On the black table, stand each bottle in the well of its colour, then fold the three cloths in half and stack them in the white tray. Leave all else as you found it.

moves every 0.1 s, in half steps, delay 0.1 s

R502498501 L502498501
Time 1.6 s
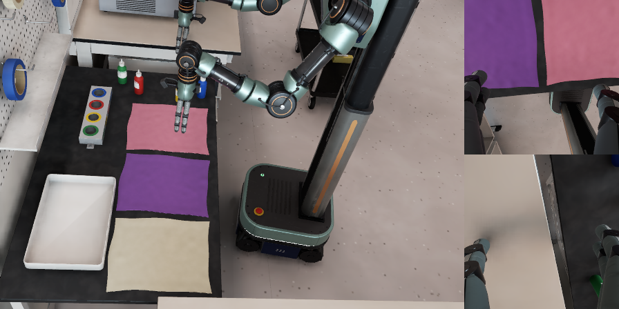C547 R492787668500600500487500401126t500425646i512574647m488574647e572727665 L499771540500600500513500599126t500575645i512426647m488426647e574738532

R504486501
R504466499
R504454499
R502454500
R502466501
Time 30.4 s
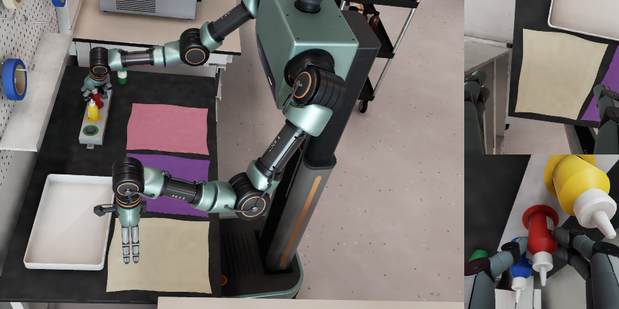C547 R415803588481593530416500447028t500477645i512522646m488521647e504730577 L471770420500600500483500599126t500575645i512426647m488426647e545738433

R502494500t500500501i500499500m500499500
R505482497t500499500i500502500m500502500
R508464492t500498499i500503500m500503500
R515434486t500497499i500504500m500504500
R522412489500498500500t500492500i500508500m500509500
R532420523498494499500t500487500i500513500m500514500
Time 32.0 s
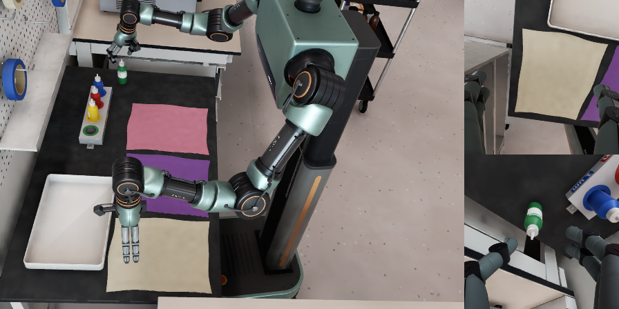C547 R435785628481596518431500428059t500461645i512538647m488538647e526732619 L471770420500600500483500599126t500575645i512426647m488426647e545738433

hold
hold
hold
R504498499
hold
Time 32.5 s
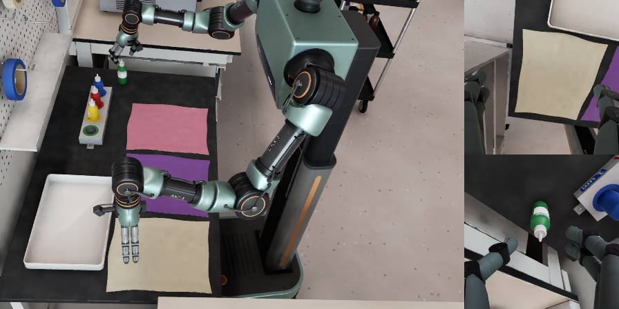C547 R436787631481597518432500427059t500461645i512538647m488538647e527732621 L471770420500600500483500599126t500575645i512426647m488426647e545738433

hold
R503498497
hold
hold
hold
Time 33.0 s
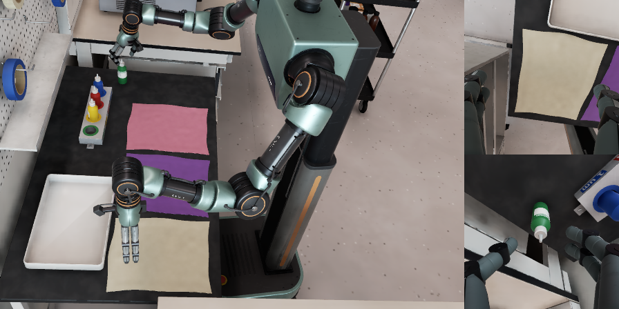C547 R436787631481597518432500427059t500461645i512538647m488538647e527732621 L471770420500600500483500599126t500575645i512426647m488426647e545738433

R499514502t500505500i500495500m500495500
R495532505
R494544508t500505500i500495500m500495500
R492546508t500501500i500499500m500499500
R491544506t500504499i500497499m500496499
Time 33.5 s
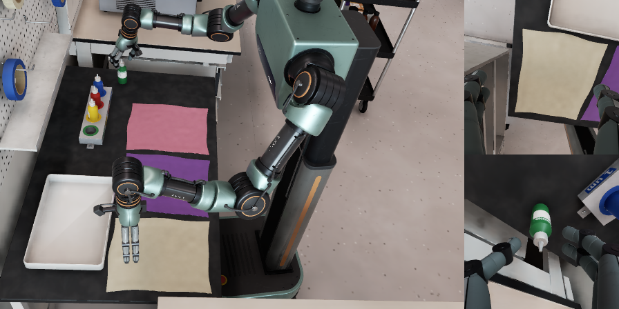C547 R435795632481597518432500427050t500466645i512533647m488533647e526732619 L471770420500600500483500599126t500575645i512426647m488426647e545738433

R493540506t500503500i500497500m500497500
R495534505t500503500i500497500m500497500
R497528507t500501500m500499500
R499516504
hold
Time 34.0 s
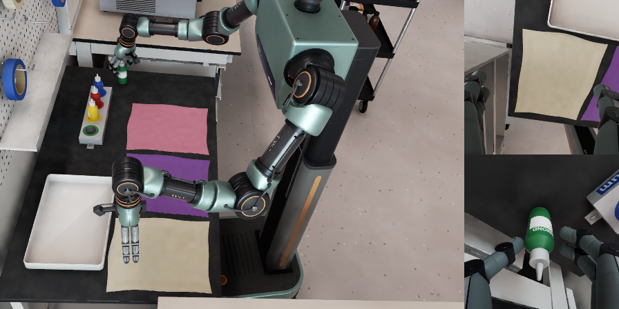C547 R433805634481597518432500427044t500469645i512530646m488530647e522733614 L471770420500600500483500599126t500575645i512426647m488426647e545738433

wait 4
R502496500
hold
hold
hold
Rt500504500i500495500m500495500
hold
Rt500504500i500495500m500495500
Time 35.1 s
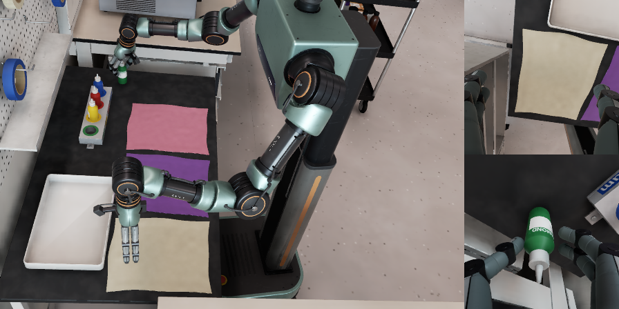C547 R432805634481597518432500427040t500471645i512528646m488528647e521733614 L471770420500600500483500599126t500575645i512426647m488426647e545738433

Rt500504500i500495500m500495500
Rt500504500i500495500m500495500
Rt500504500i500495500m500495500
Rt500499500i500501500m500495500
Rt500502499i500498499m500499499
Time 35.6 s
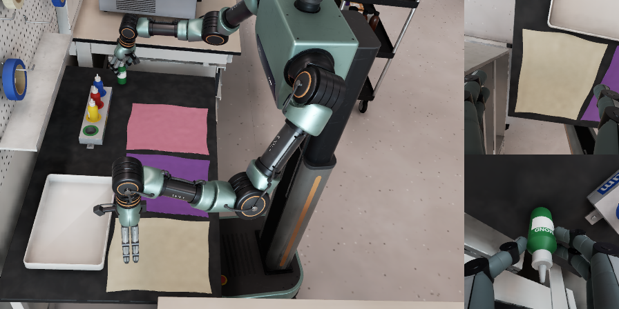C547 R432805634481597518432500427030t500475646i512522647m488521647e521733614 L471770420500600500483500599126t500575645i512426647m488426647e545738433

Rt500507498i500495498m500496498
Rt500511497i500493498m500494498
R502484500
R502458500i500493498
R502428500m500493498
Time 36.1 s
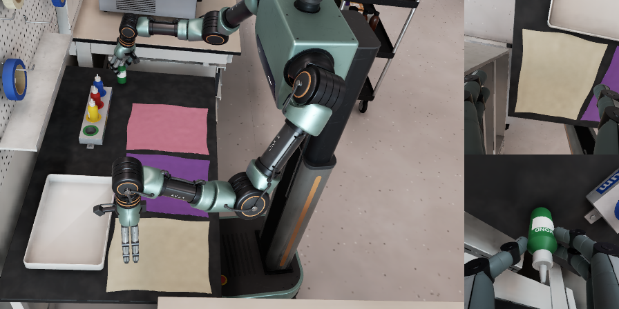C547 R432803634481597518432500427028t500476645i512522646m488521646e522733614 L471770420500600500483500599126t500575645i512426647m488426647e545738433

R502402500i500492498
R504390499t500510497m500492498
R503386495
R496394476
R490406449
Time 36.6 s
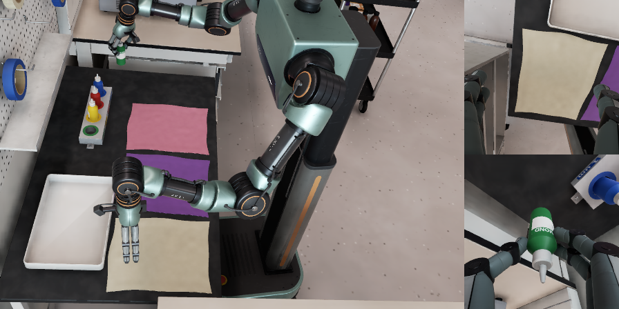C547 R432777633481596518432500427028t500476645i512521646m488521646e523729622 L471770420500600500483500599126t500575645i512426647m488426647e545738433

R487436421
R483466401
R480486390
R479494388
R479496388
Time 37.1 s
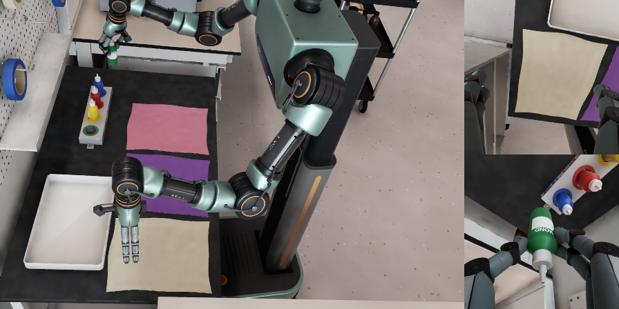C547 R427766610481597518432500427028t500476645i512521646m488521646e516731610 L471770420500600500483500599126t500575645i512426647m488426647e545738433

R481498387
R479498388
R480498390
R479498388
R480498392
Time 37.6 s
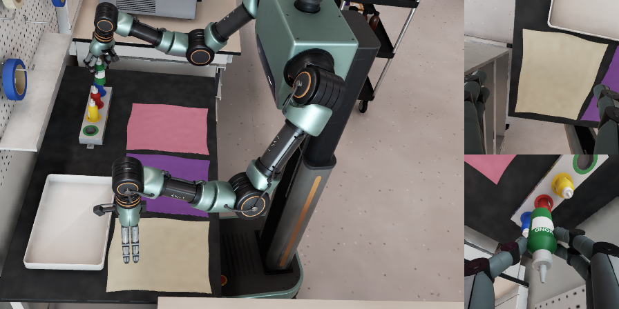C547 R421766581481597518432500427028t500476645i512521646m488521646e508734583 L471770420500600500483500599126t500575645i512426647m488426647e545738433

R481504395
R482518397
R485540413
R490562441
R496578468
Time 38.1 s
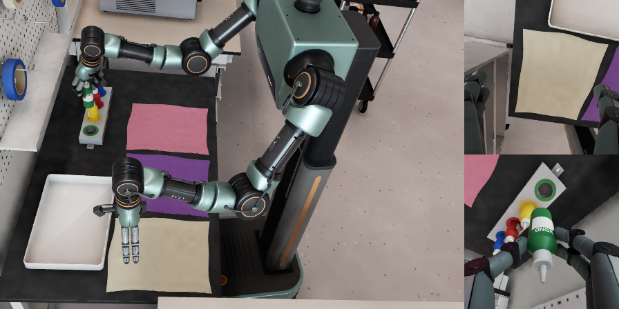C547 R416772555481597518432501427028t500476645i512521646m488521646e504728563 L471771419500600500483500599126t500575645i512426647m488426647e545738433

R500584490
R502580501
R503568503
R503542503
hold
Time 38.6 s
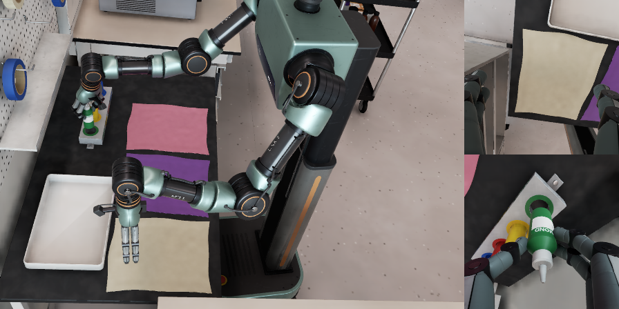C547 R416792552481597518432500427028t500476645i512521646m488521646e504728561 L471770420500600500483500599126t500575645i512426647m488426647e545738433

R502500501
hold
hold
R505512503
R507526504
R507530504
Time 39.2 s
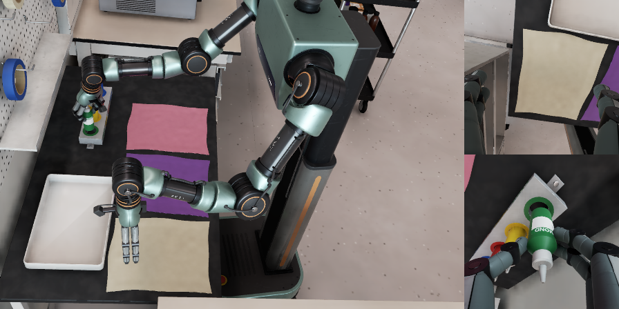C547 R416794552481597518432500427028t500476645i512521646m488521646e504728561 L471771419500600500483500599126t500575645i512426647m488426647e545738433

R505528503
R502528501
R502526501
R504516501
hold
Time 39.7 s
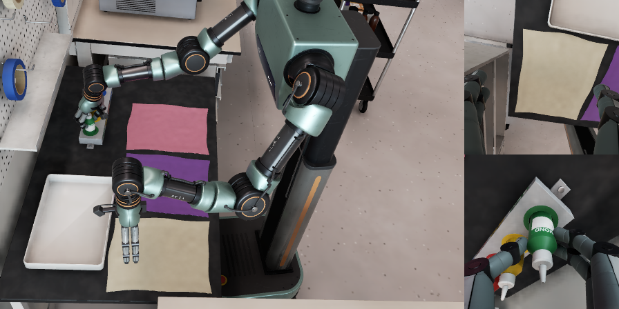C547 R416803553481597518432500427028t500476645i512521646m488521646e503726562 L471771419500600500483500599126t500575645i512426647m488426647e545738433

hold
hold
R504500501t500508498i500494499m500494498 L494496510498508500500t500496500i500504500m500504500
R504496501t500503500i500498500m500498500 L488492517499518502500t500488500i500512500m500512500
R504482501t500499500i500501500m500501500 L480488527499526502500t500488500i500512500m500512500
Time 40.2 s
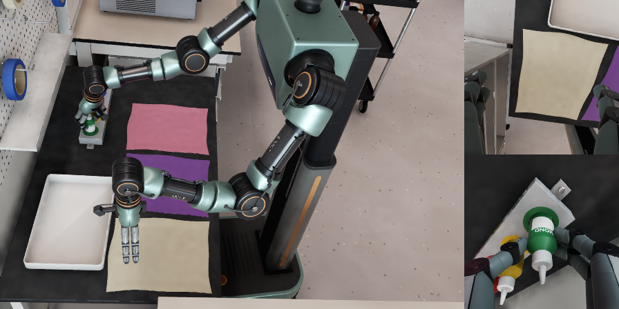C547 R416803553481596518432500427028t500476645i512521646m488520646e503726562 L471770420500600500486500599126t500574646i512427647m488427647e544738434

R506464499t500498500i500502500m500502500 L477486532497532503500t500490500i500511500m500511500
R509432494t500497500i500503500m500503500 L474486537495536503500t500493500i500511500m500511500
R512406491498504500500t500496500i500504500m500504500 L476486537495536503500t500495500i500511500m500511500
R514400482492512502500t500488500i500512500m500513500 L475486535497536505500t500495500i500511500m500511500
R512412474488522501500t500487500i500515500m500516500 L475488535497534505500t500494500i500511500m500511500
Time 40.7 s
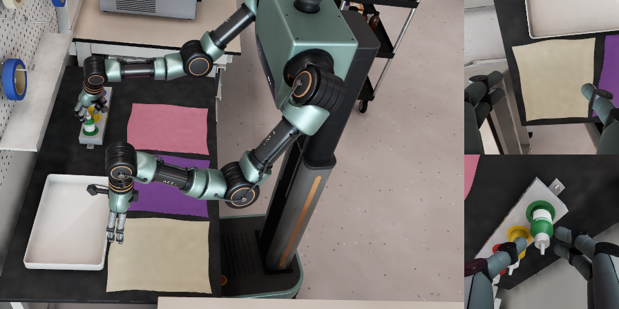C547 R418791551481597517431499427035t500472645i512525647m488524647e507730561 L464768428497600497514503599095t500558646i512446647m488446647e539738443

R513428466484528500500 L473488533495534503500t500492500i500511500m500511500
R508440465484532502500 L471488536495536503500t500492500i500504500m500504500
R511450467482532502500 L473488535497536503500t500491500i500504500m500504500
R511450469482530502500 L475486535497534503500t500491500
R511450469482530502500 L475486535497534505500t500500499i500503500m500503500
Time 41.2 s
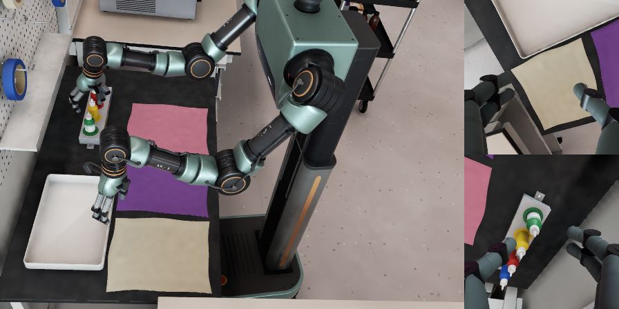C547 R420773543482598508416489447063t500460645i512539647m488539647e507729557 L456765437493600496545507589073t500548646i512458647m488458647e533737452

R511450467482532502500 L473486535497536505500t500493499i500510499m500510499
R511450467482532502500 L473488533497536503500t500499500i500501500m500501500
R511450467484530502500 L473486535495536503500t500490499i500505499m500505499
R509462475486524501500 L475488535495534505500t500499500i500496500m500496500
R506472484490516500500 L475486535497534505500t500501500i500496500m500496500
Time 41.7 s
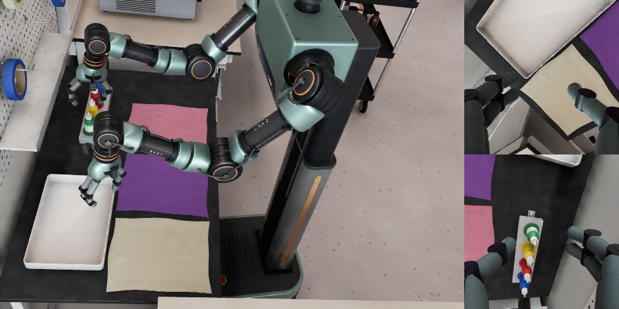C547 R422760534481598498405481475063t500459645i512539647m488540647e507727553 L449762446489599495571512570059t500540645i512464647m488464647e529734460

R506484490494508499500 L475486535497536503500
L475488533497536503500
L473488533497534505500
L473486533497534505500
L475486535497534503500
